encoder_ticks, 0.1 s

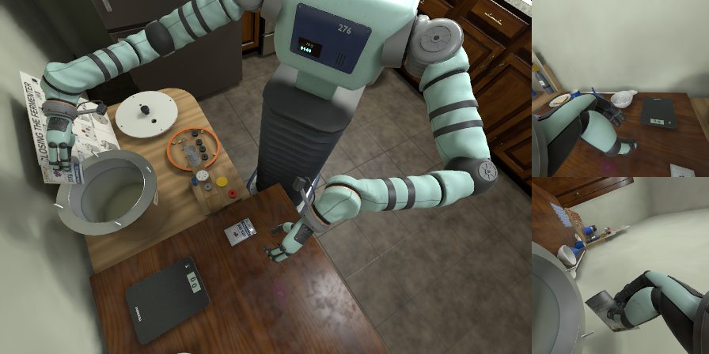R joints 35 53 -7 62 116 -52 -61, 632 -439 320, 61 8 -79, 59 61 53, 4, tips 13 28 104, 17 44 106, 3 45 105. L joints 59 51 -61 101 55 -56 104, 556 90 281, 10 -53 -84, -99 -11 -5, 32, tips 13 -17 105, 18 -61 105, 3 -62 105. Torso joints 354. Base. Camera 686 90 868, -42 -13 -90, -44 90 7
2445,2650,1973,2755,3369,1460,1351,4,13,28,104,17,44,106,3,45,105,2714,2626,1348,3199,2675,1415,3235,32,13,-17,105,18,-61,105,3,-62,105,354,0,0,2048

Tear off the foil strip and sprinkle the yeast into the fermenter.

2428,2649,1979,2797,3344,1470,1305,0,15,41,100,17,35,102,4,40,102,2727,2621,1397,3224,2696,1382,3325,32,13,-17,105,18,-61,106,3,-62,105,354,0,0,2048
